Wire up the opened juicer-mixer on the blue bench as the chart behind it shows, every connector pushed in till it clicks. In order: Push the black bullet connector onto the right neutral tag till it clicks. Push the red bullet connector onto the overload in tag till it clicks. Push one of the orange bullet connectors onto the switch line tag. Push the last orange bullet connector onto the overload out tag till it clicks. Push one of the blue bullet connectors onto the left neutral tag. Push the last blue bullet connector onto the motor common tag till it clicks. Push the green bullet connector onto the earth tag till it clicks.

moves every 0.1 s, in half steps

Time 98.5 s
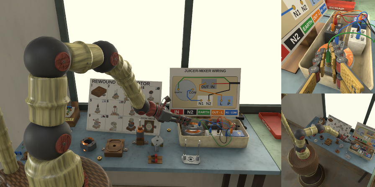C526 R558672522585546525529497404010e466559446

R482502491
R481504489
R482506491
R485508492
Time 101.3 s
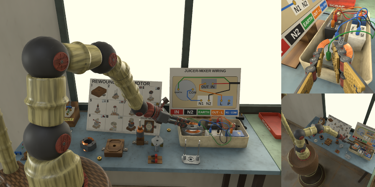C526 R555673521585547525530497405020e465559445

R497488495
R495472494e494490492
R490444494
R486420494
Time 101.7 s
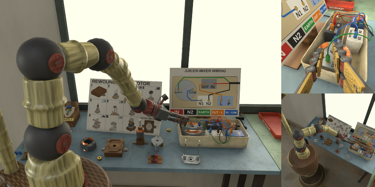C526 R553666520585547525530497405021e463556442

R482402486500500500540
R479400470500500500540
R475404452500500500540
R474410437500500500540
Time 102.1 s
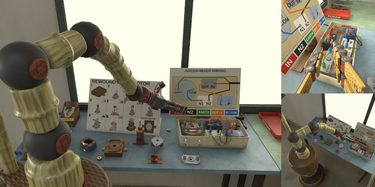C526 R548647513584547526531497405026e457541432

R475422434500502500540
R478434440500502500540
R483448451500502500540
R489462463500502500540
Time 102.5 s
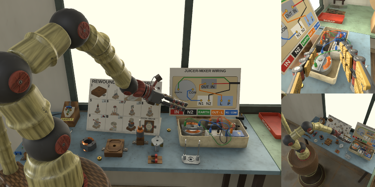C526 R544635502585547526530498405060e451530419

R493476477500500500540
R497488488498500501540
R500494496498502501540
R501496497500502500540
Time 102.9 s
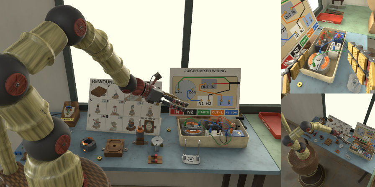C526 R543633500585547525530497405096e449527416

R501498497500500500540
hold
hold
hold
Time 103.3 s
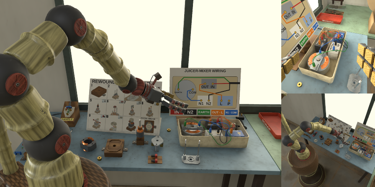C526 R543633500584547525530497405126e449527416

hold
hold
hold
hold
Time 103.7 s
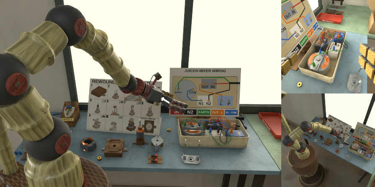C526 R543633500584547525530497405132e449527416

hold
hold
hold
hold
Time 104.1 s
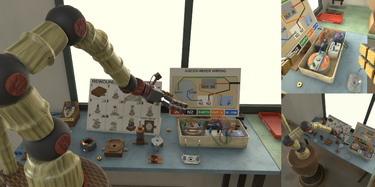C526 R543633500584547525530497405132e449527416

done
